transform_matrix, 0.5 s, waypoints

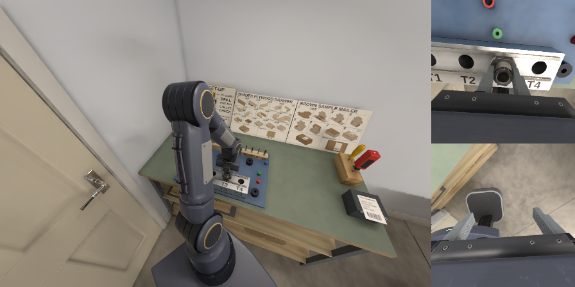R 391 -278 1197, 0 0 -100, 0 -100 0, 110. L 318 368 954, -1 0 -100, 57 -82 0, 32. Base. Head 54 45. Camera 21 66 1597, 42 57 -71, 80 -59 0
right matrix: 1.000 0.000 -0.002 0.391 0.000 -1.000 0.001 -0.278 -0.002 -0.001 -1.000 1.197; gripper: 0.110
left matrix: 0.819 0.574 -0.006 0.318 0.574 -0.819 -0.002 0.368 -0.006 -0.002 -1.000 0.954; gripper: 0.032
base: 0.000 0.000 0.000
head: 0.934 0.784

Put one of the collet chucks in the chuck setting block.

right matrix: 1.000 0.000 -0.001 0.391 0.000 -1.000 0.001 -0.278 -0.001 -0.001 -1.000 1.197
left matrix: 0.823 0.567 -0.001 0.319 0.567 -0.823 0.004 0.369 0.002 -0.004 -1.000 0.951; gripper: 0.046
head: 0.932 0.783
